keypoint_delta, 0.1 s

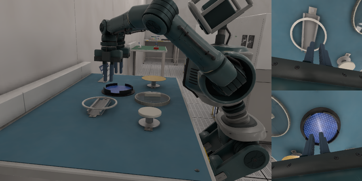R -82 202 1012, 2 100 9, -99 0 14, 14. L -112 202 835, -2 100 -9, 99 0 -15, 14. Base. Camera 326, 1 29 96, 100 -3 0

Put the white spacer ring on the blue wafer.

R500500500 L500500501 B498533500
